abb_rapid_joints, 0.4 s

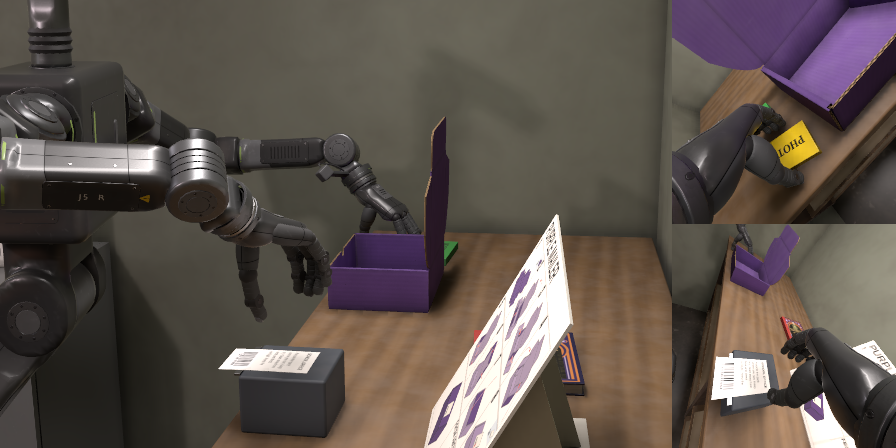R joints 54 97 -57 112 128 -47 -51, 377 -362 1018, 13 16 -98, 60 77 20, 60, tips 15 9 124, 21 84 125, 4 84 126, -12 85 122, -28 87 109. L joints 30 60 -25 82 79 -58 -26, 502 431 866, 0 0 -100, -89 46 0, 80, tips 15 1 124, 21 -94 126, 4 -94 125, -13 -95 121, -27 -97 106. Torso joints 317. Base. Camera 513 -1616 1398, -5 97 -22, 100 5 -2
T_ROB_R: MoveAbsJ [53.7,96.5,-57.3,112.3,127.7,-47.0,-51.1], vmax, fine, tool0;
T_ROB_R: g_MoveTo 60.4;
T_ROB_R: Set_thumb [14.9,9.1,124.3];
T_ROB_R: Set_index [20.8,84.4,125.5];
T_ROB_R: Set_middle [3.7,84.4,125.6];
T_ROB_R: Set_ring [-12.2,85.1,121.6];
T_ROB_R: Set_little [-27.6,86.7,109.0];
T_ROB_L: MoveAbsJ [29.7,60.4,-25.3,82.3,79.2,-58.4,-26.1], vmax, fine, tool0;
T_ROB_L: g_MoveTo 80.5;
T_ROB_L: Set_thumb [15.3,1.5,124.5];
T_ROB_L: Set_index [21.0,-93.9,125.7];
T_ROB_L: Set_middle [3.5,-94.1,125.1];
T_ROB_L: Set_ring [-12.6,-94.9,121.2];
T_ROB_L: Set_little [-26.9,-96.9,106.1];
Set_torso [317.4];
Set_base [0.0,0.0,0.0];

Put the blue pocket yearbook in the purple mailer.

T_ROB_R: g_MoveTo 60.6;
T_ROB_R: Set_thumb [14.9,9.2,124.3];
T_ROB_R: Set_index [20.9,85.0,125.3];
T_ROB_R: Set_middle [3.7,85.1,125.4];
T_ROB_R: Set_ring [-12.2,85.2,121.7];
T_ROB_R: Set_little [-27.8,86.9,109.0];
T_ROB_L: MoveAbsJ [35.7,64.3,-25.5,86.4,81.2,-64.8,-21.6], vmax, fine, tool0;
T_ROB_L: Set_thumb [15.3,1.0,124.5];
T_ROB_L: Set_index [20.9,-94.1,125.7];
T_ROB_L: Set_middle [3.6,-94.4,125.1];
T_ROB_L: Set_ring [-12.6,-95.0,121.1];
T_ROB_L: Set_little [-27.9,-96.0,106.5];
